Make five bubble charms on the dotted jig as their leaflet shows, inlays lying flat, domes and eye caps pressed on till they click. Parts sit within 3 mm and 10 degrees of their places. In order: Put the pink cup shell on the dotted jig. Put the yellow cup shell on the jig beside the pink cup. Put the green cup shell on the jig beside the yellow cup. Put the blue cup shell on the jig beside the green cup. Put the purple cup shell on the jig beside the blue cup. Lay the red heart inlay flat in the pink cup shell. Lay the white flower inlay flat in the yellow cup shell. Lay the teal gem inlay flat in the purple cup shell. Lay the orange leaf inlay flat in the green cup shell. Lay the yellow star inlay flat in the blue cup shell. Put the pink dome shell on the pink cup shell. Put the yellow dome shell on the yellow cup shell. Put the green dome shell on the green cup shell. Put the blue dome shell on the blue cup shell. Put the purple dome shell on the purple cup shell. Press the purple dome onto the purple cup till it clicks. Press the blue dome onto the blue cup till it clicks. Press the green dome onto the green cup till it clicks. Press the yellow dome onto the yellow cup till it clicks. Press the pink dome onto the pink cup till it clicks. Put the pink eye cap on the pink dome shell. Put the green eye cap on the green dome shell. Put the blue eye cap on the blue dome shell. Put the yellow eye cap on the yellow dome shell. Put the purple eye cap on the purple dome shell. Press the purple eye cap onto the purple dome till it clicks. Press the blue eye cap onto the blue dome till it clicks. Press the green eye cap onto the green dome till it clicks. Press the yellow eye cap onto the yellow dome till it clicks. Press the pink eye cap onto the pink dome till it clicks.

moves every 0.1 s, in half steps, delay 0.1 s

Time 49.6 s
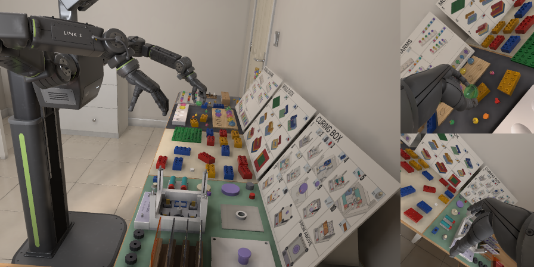C521 R466565462500600500600500498081t513490603i518589604m503590605r489590602l476588586e380515420 L503602629501600500403501524019t513483604i513440605m505462553r491465547l482465543e414544667

L392524568
L420532550
L448536532
L472534516
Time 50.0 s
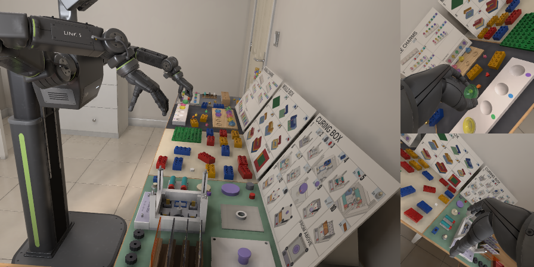C521 R466565462500600500600500498081t513490603i518589604m503590605r489590602l476588586e380514420 L487605640501600500403501524019t513483604i513440605m505462553r491465547l482465543e395549671

L487528506
L494518503
hold
hold
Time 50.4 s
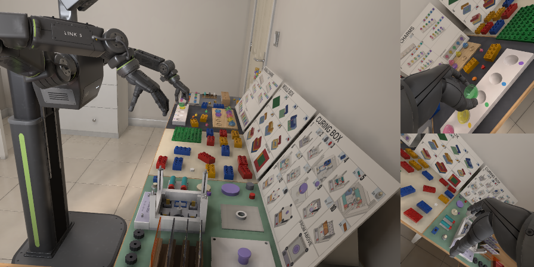C521 R466565462500600500600500498081t513490603i518589604m503590605r489590602l476588586e380514420 L483610642500600500403500524019t513483604i513440605m505462553r491465547l482465543e392550672

hold
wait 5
L498508498
L498520498
L498532498
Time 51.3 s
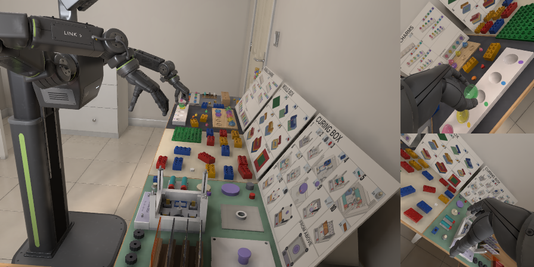C521 R466565462500600500600500498081t513490603i518589604m503590605r489590602l476588586e380514420 L483610642500600500403500524019t513483604i513440605m505462553r491465547l482465543e392550672

L498536498
L498532498
L498526500
L498520500
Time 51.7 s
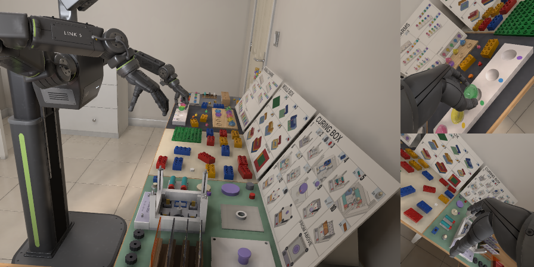C521 R466565462500600500600500498081t513490603i518589604m503590605r489590602l476588586e380514420 L483615642500600500403500524019t513483604i513440605m505462553r491465547l482465543e393551672

L498514500
hold
hold
Lt502491498r500499499
